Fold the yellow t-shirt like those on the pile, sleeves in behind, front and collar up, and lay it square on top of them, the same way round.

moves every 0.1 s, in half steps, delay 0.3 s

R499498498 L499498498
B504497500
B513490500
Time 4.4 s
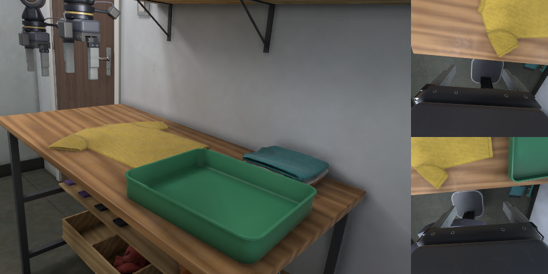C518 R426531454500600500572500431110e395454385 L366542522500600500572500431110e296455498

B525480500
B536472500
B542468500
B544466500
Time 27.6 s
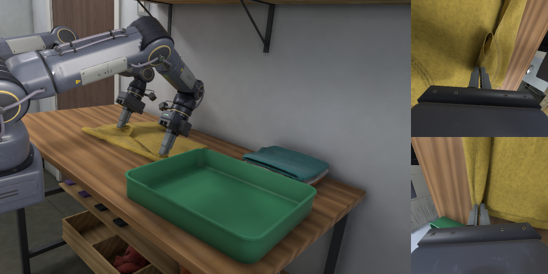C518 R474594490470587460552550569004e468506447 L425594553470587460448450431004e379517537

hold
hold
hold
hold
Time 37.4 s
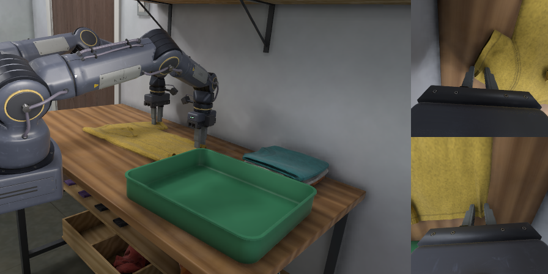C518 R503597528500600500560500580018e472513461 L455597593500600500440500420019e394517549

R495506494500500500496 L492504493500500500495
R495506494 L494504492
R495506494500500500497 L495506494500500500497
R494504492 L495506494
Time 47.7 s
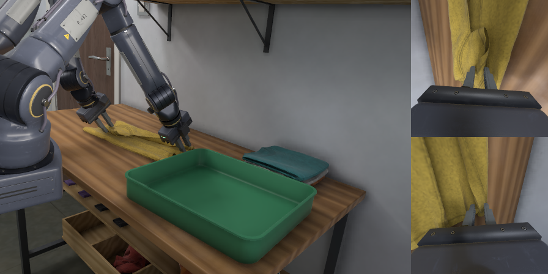C518 R492594512535582545549443565020e433479469 L417591543534582546450558435020e376469527

R497502490489500508500 L494500492489500508500
R494496489490500507500e623498397 L492500489487500510503
R496492488490500507500e596510415 L489500486487500510500
R488496487487498510500 L489500486487500510505
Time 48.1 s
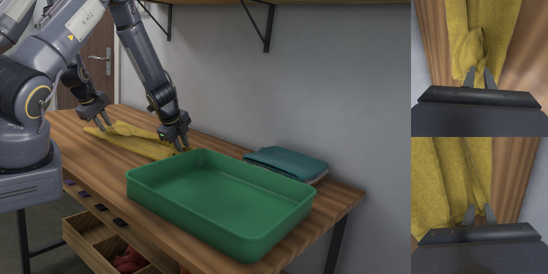C518 R490595510530587540552450569022e448476456 L416591541531586541448551432020e374466524

R488498487487498510500 L488502487487500510500e515486461
R488500487486500511503 L488500487487500510500e519488456
R486502485487500512500 L488500484486500511500e517490462
R485502484487500512505 L491500484486500511500e500496493
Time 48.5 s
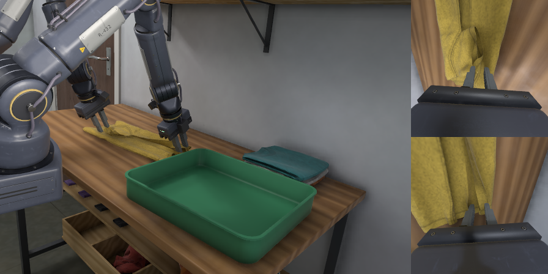C518 R489593508525591532555460573023e463478442 L414591539524592532445540427025e375463517

R484502482482500513500 L490500483484500512500e474504535
R484500482481500514500 L483502480481500514505e454512562
R482500479478500517500 L480500477478500517500e453516568
R482498476478500517508 L478498474476500518506e461518557
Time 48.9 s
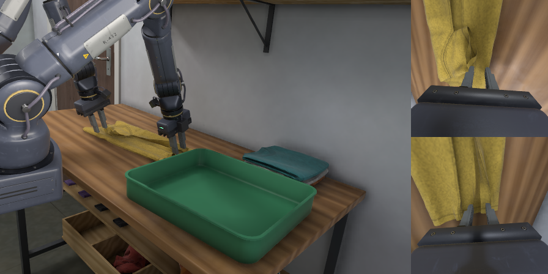C518 R486594504516596521558473577028e469481438 L412591536517596522442528423025e374462516

R481482474478500517500 L480482473476500518500
R481464474481500514500 L481466474479500516500
R484448479489500508500 L484454479489500508500
R489446486 L488452484
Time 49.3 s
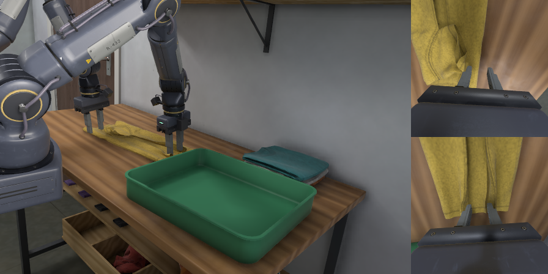C518 R482593500504600505560494580036e472484437 L408590531504600506440507420036e364464527

R494464492 L493468490
hold
hold
hold
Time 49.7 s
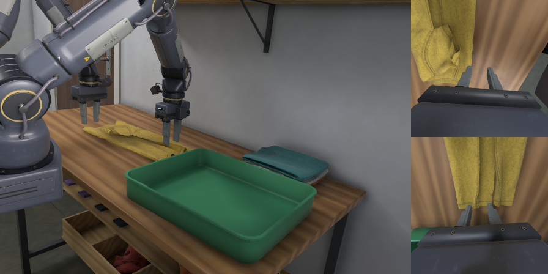C518 R480583497500600500560500580036e470479433 L405581527500600501440501420036e356461526

hold
hold
hold
L498498501
hold
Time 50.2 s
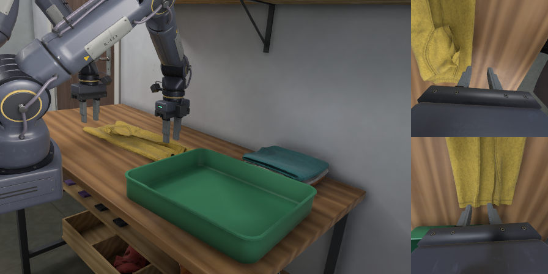C518 R480583497500600500560500580036e470479433 L406581528500600501440500420036e356461526

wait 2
R496498498503506500500 L511498502500496500500
R495498496503512500500 L525496504500488500500
R494500495506516501500 L534494505500484500500
R491500494506520501500 L538494507500482500503
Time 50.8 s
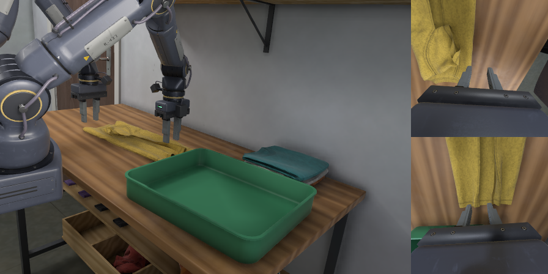C518 R480583497500600500561500580036e470479433 L406581528500600501440500420036e357462526

R491498494506522501500 L543494507499478498500
R491498494507522502500 L546494508500476500500
R491498494508526501500 L550492507500474500500
R491500492508528501500 L555492506500474500500
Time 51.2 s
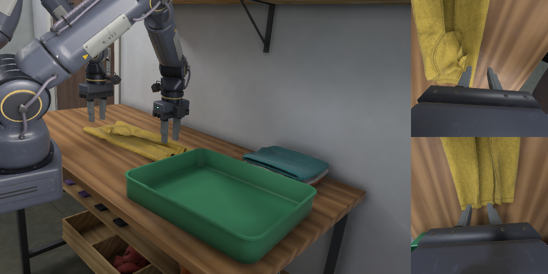C518 R479583496500600504570498571036e468477431 L413580529500600500450500413036e362463527

R490498493508530501500 L556494505499472498500
R491498494510530500503 L558494504500470500500
R490498493510532500500 L561494501502468499500
R491498492510532503500 L563496500502468499503
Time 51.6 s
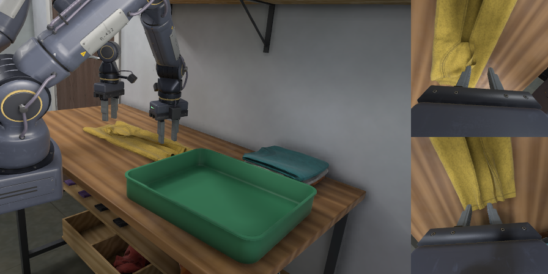C518 R477583495500600510583495556036e467474429 L425579531500600500468500405039e370466527

R492500493510534503500 L562498496500468500500
R492500496511534502500 L564500495500468500500
R491500494511536502500 L568500491500466500500
R492500493511538502504 L573500487498466501500
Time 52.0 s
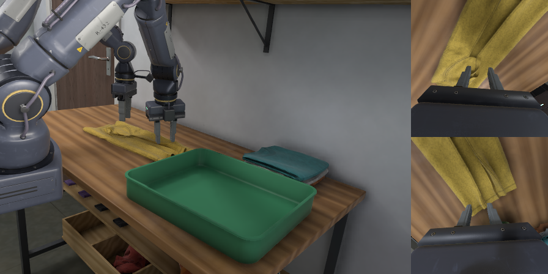C518 R475583493502599517594492533036e464471427 L439578532500600500492500400039e380470525

R495498496510536500500 L574502485498466501500
R495498496510536500500 L577504482500466500500
R494500495511536502500 L577504482500466500500
R495500496511538502500 L576504481498466501500
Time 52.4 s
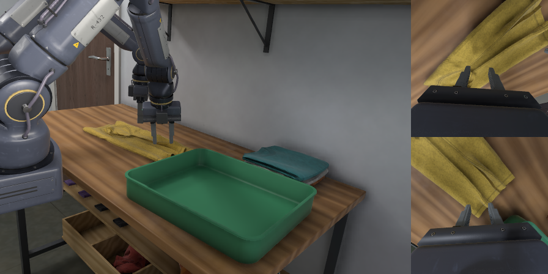C518 R474583492507597524599492506040e459467428 L454578530499600499517499401042e392476521

R496500498511538502500 L572506479498466501500
R496500498511536502500 L566508478500468500500
R498502497510534500500 L559506478500468500500
R499502498510532500500 L552506479498470501500
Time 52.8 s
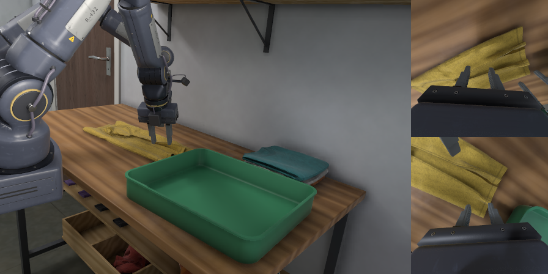C518 R473584492513595529597493478040e452464431 L471579526498600498541499409042e404485516

R497502500508532501500 L543508480498470501500
R499502498508530501503 L534510479500472500500
R499502498507524500500 L526510481500476500500
R499502498506516501500 L520510483500480500500
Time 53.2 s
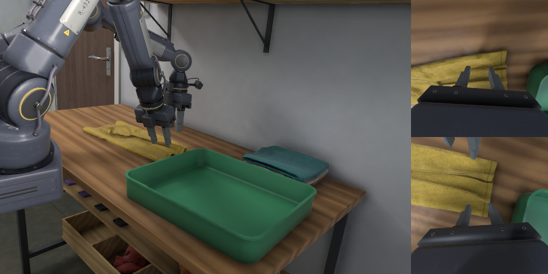C518 R473584492520593532589497454040e444462437 L483581521497600496562499421042e413495511

R500506500503508500500 L515512486500486500500
R500508500 L510516487498490501500
R497510500 L507516490498492501500
R497510500 L506516491498492501500
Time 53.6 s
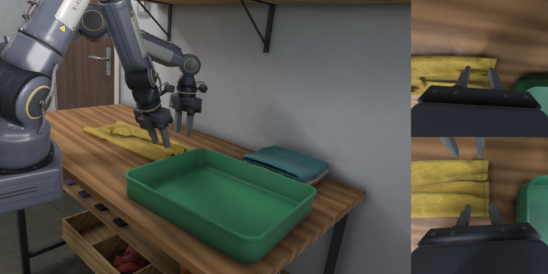C518 R474585492524591533580500440043e440462442 L489584517497600496574499433042e417501508

R497510500 L505516494500494500500
R497506500 L502514496500494500500
R497502500 L500506497
hold
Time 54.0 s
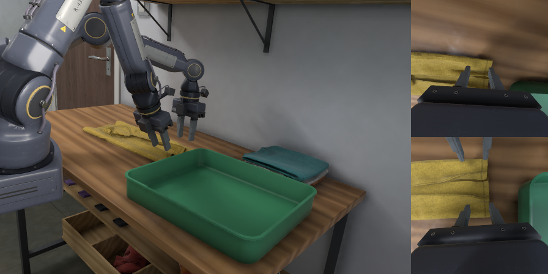C518 R474587492524591533580500440043e440463445 L491588515496600494578500438042e419506506

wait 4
R496498501
hold
hold
hold
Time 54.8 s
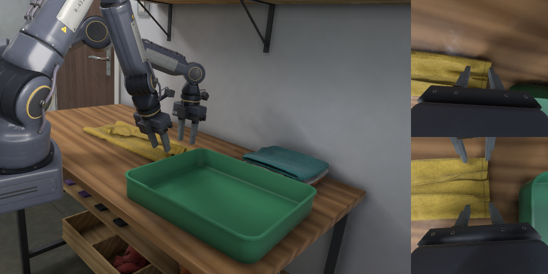C518 R474588492524591533580500440043e439464445 L491589515496600494580500439042e420506506

R500508500 L497506500
R500516500 L496514501
R500522503 L496522501
R500522503 L496524501
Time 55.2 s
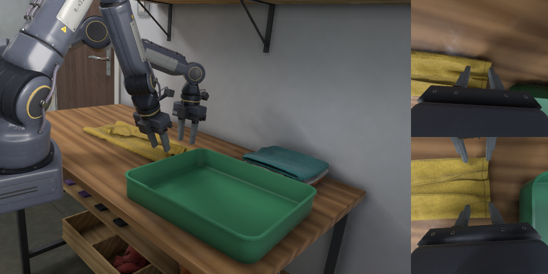C518 R473588492524591533580500440043e439464446 L491589515496600494580500439042e420507506

R498522501500502500500 L496522501
R498518501 L496518501
hold
R497502500500500500497 L497502500501500502500
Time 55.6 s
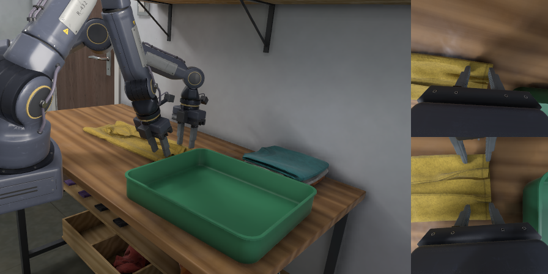C518 R474593492524591533580500440043e440467451 L491594515496600494580500439042e420509507

R499500498500500500509
hold
R497498500
hold
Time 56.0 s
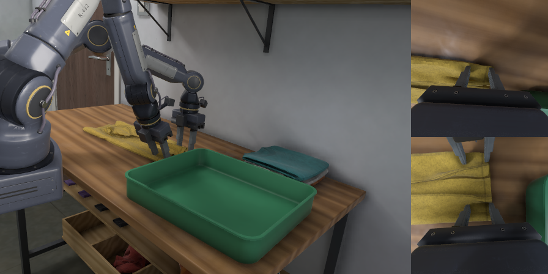C518 R474595492525591532579500439042e440468453 L491596515495600495580501439042e421510507

hold
hold
R497500500 L497500500
R497502500 L497502500
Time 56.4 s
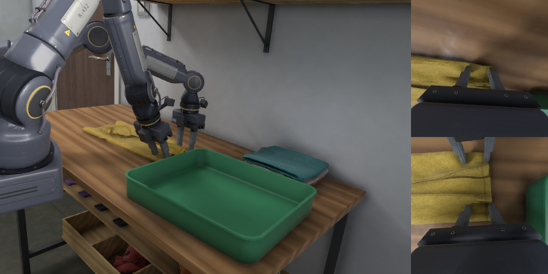C518 R474595492524591532579500439042e440468453 L491596515495600495580501439042e421510507

R499504498 L497504500
R500504500 L499506498
hold
R497504500 L497504500
L497506500
hold
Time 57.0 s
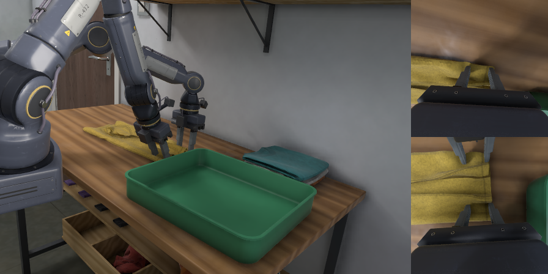C518 R474596492525591532580500439042e440469453 L491597515496600495580501439042e421510507

R499504498500500500495 L497506500500500500495
hold
hold
hold
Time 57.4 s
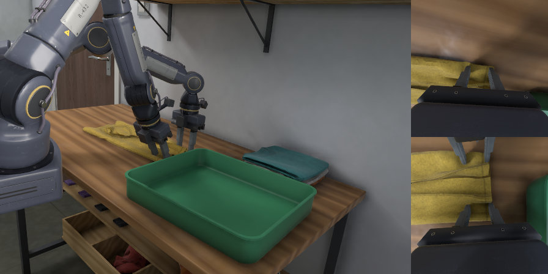C518 R474596492525591533579500439042e440469454 L491597515496600495580500439042e421510507

hold
hold
R497504500498500501496 L497508500500500500495
R496504501 L496506501
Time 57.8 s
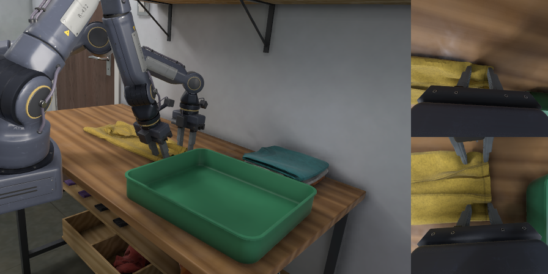C518 R474596492525591533579500439037e439469454 L491597515496600495580500439037e421510507

R494504502500500500495 L493506500500500500496
R494504502 L491506502
R494504502500500500496 L492506503500500500495
R494504502 L492508503
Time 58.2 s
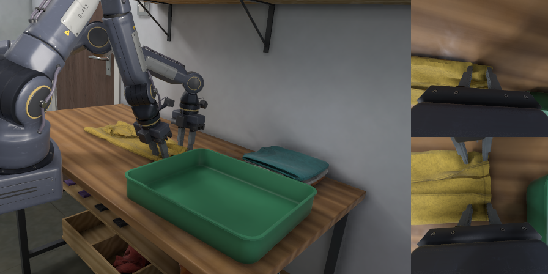C518 R473596493525591532579500439029e439469454 L491597515496600495580500439029e421510507

R494506502498500501495 L494506502500500500496
R494506502 L492506503
R494504502501500502495 L492508503501500502495
R494504502 L492506503
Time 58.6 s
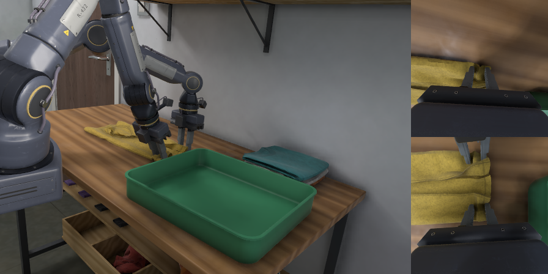C518 R473596493525591532580499439020e438469455 L490597516496600495580500439021e420509507

R494504502500500500496 L492506503498500501495
L491508504
R494504502498500501496 L490508503500500500496
R494506502 L490508503
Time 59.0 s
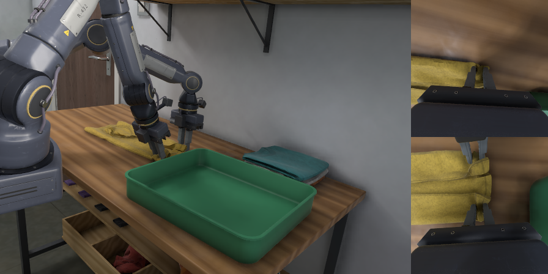C518 R472596494525591533580500439013e438469455 L490597516496600495580500439012e420509508

R494504502500500500497 L491508502501500502497
R492504503 L491506504
L491506504
R494504502 L491508504
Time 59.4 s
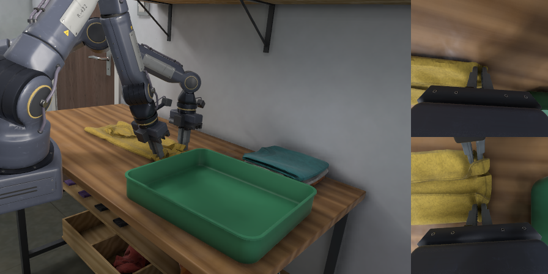C518 R471596494525591532580500439007e437469455 L489597517496600495580499440007e419507508

hold
hold
hold
hold
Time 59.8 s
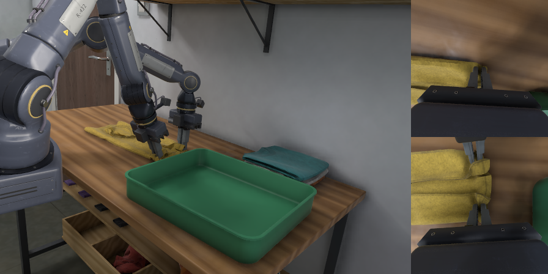C518 R471596495525591532580500439007e436469456 L488597517496600495580500440007e419507509

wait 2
R494494502 L491496504
R491482504497498500500 L488484507498500501500
R488472507 L486474508496500498500
R488466507498500497500 L488466507
R486466508496500495500 L486464508498500497500
R486466511496500495500 L484464509496500495500
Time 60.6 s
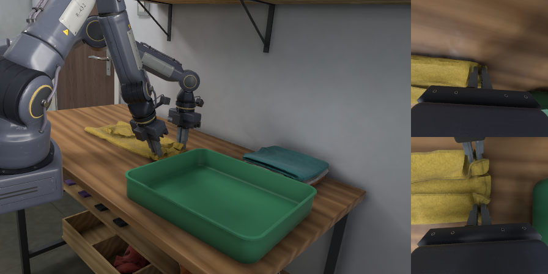C518 R470594496525592531580499440007e435467453 L487595518496600494580499440006e417504510

R484462512496500495500 L482462513496500495500
R482462513496500495500 L482462513496500495500
R479460516497500492500 L479460516495500494500
R476460518497500492500 L476460518495500494500
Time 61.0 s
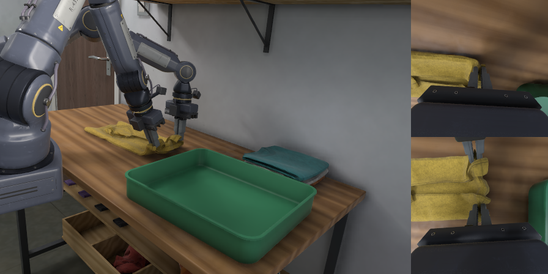C518 R467586498527592529580495440007e428463450 L484587521499600491580495440006e413497513

R473460520495500494500 L473460518495500494500
R473462520495500494500 L473460518495500494500
R470460523495500494500 L470460523495498494500
R466462525495500494500 L466462525495500494500
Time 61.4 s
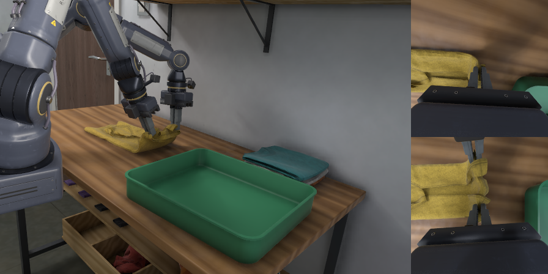C518 R463578501532591527580490440007e419459448 L480579524503599488579490440006e406488517

R465464527494500492500 L465464527495500494500
R463466528494500492500 L463466531495500494500
R462470529495500494500 L462468529494500492500
R459472531494500492500 L460472530494500492500
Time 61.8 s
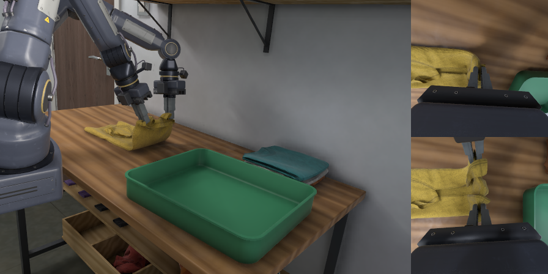C518 R456570507536590523579484441007e411458446 L473571529508598485579484440006e397481521

R457476533494500492500 L457476533494500492500
R458480534494500492500 L455480534494500492500
R458484534494500492500 L455482534495500494500
R455488534494500492500 L457488533494500495500
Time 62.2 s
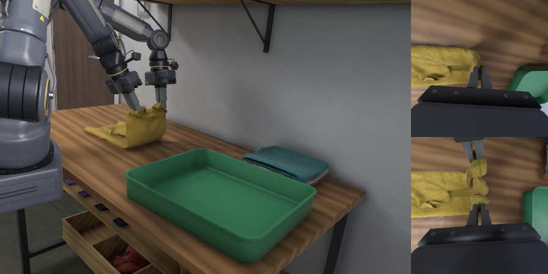C518 R448563513541589519578477442006e403459447 L465565536514597481578477441006e387476526

R455494534495500494500 L457492533492500493500
R455498534497500492500 L457496535494500492500
R457502533496500491500 L457502535494500492500
R457506533494500492500 L457506533494500492500
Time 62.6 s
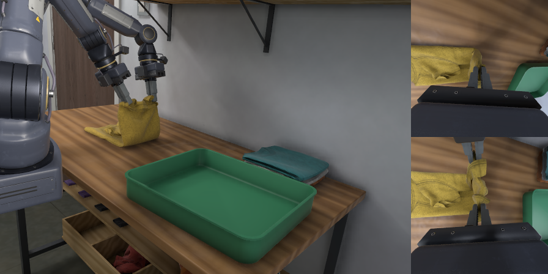C518 R439561521546587515576470443006e396462452 L456562544519595476576470443006e377473531

R459510531495500494500 L459510531495500494500
R463512528495500494500 L463510528495500494500
R476508515 L476508515
R492502503
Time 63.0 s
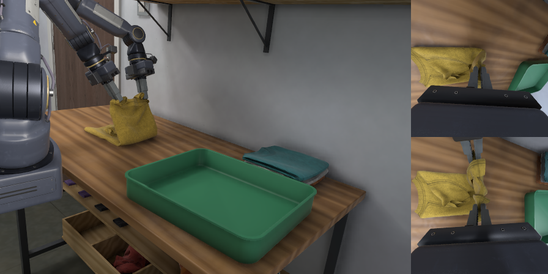C518 R429562529551585512574463444006e389469458 L446563552525593472574463444006e369473536

hold
hold
hold
hold
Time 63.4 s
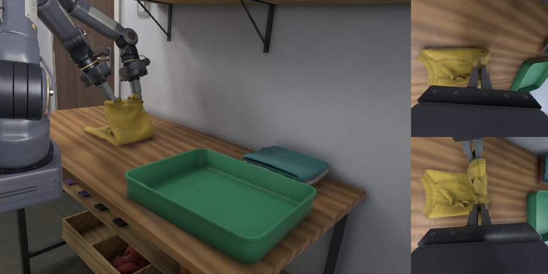C518 R425563532553584510573460445006e387471460 L442564555527592470573461445006e367473538

hold
R502498496
hold
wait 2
R487506510498500494500 L488504507498500494500
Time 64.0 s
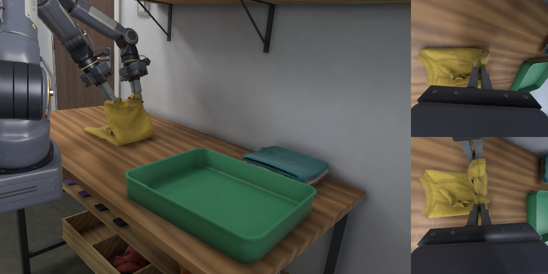C518 R425563532553584510573461445006e387471460 L442564555526592470574461445006e367473538

R473514520496500491500 L476510518496500491500
R465522527496500491500 L466518525496500491500
R468524524495500494500 L470524523497500492500
R471528522495500494500 L471528522495500494500
R473530520495500494500 L472530519495500494500
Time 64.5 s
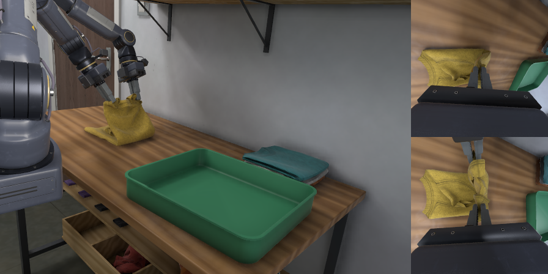C518 R422565535556582508572456446006e383477464 L439566558530590468572457446006e363474540

R473530518495500494500 L475530516495500494500
R476532515496500495500 L476532515495500494500
R481532514498498494500 L481532514495500494500
R484532512498498494500 L482532513496500495500
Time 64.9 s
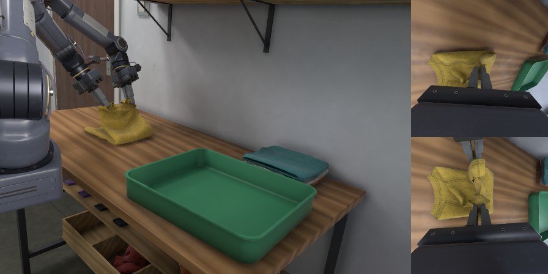C518 R416572540560580505569451447006e378486470 L433572563535587465569451447006e359478545

R484530509496500495500 L483530510498500497500
R486530508496500495500 L484530509496500495500
R488528507496500495500 L489528508
R489526506498500497500 L489526506498500497500
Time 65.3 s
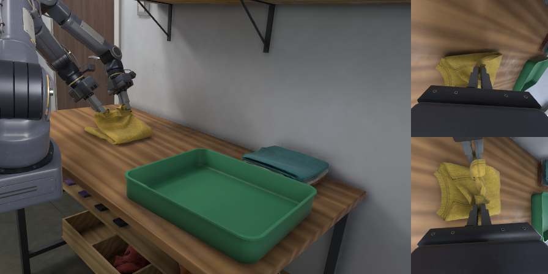C518 R411579544564577503567447449006e375494474 L429580566538584462567447449006e357483550

R494526505498500497500 L492524503499500496500
R495524504 L494522502499500496500
R496514501 L496514501
hold
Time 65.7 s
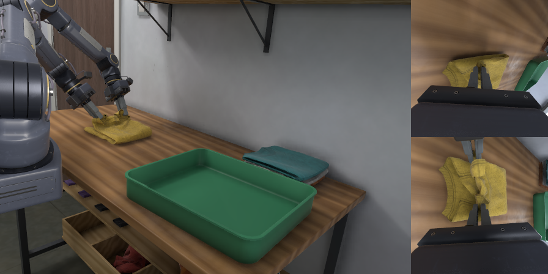C518 R409585546566575501566443450006e374502478 L426586568541582460566444450006e356488553

hold
hold
hold
hold
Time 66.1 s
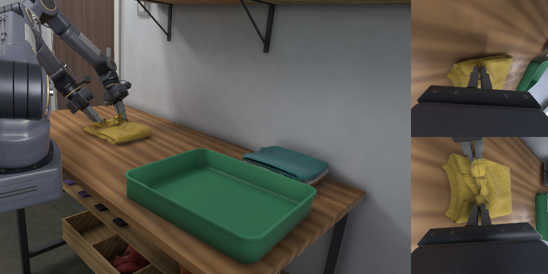C518 R408588546566575501565443451006e374504478 L425589569542582460565443450006e355489554

L500496497
L502496496
hold
hold
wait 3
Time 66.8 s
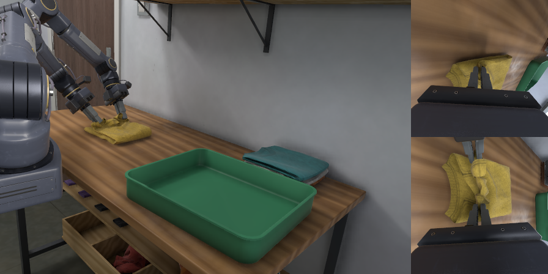C518 R408588546566575501565443451006e374504478 L426589569542582460565443450006e356489554

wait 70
R505498494 L505498494498500501500
R510498490 L510498490
R512498489 L512500489
R510500490502500499509 L509500488500498500509
R507500492
L502498496
hold
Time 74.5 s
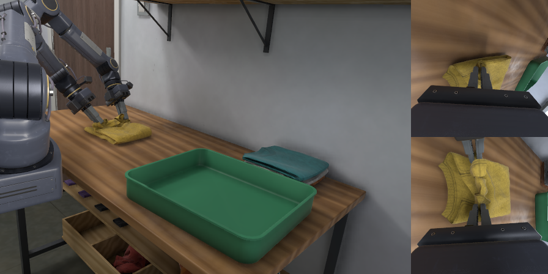C518 R410588545566575501565443451006e374502477 L428589567541582460565443451006e357489554

hold
hold
R499498498500500500507 L499498498500500500507
R497498500 L497496500
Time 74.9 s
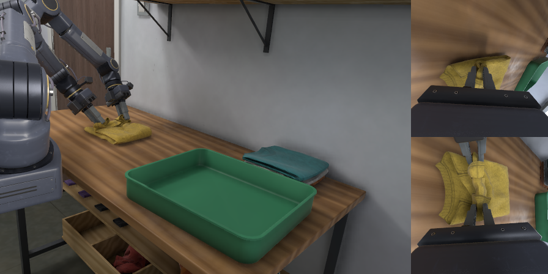C518 R411588544567575501565443450015e374502477 L428589567542582460566442451015e357489554

R497498500 L496496501
R496498501 L494496502
R494500502501500502500 L494498502501500502500
R492500503506500508500 L494498502508500507500
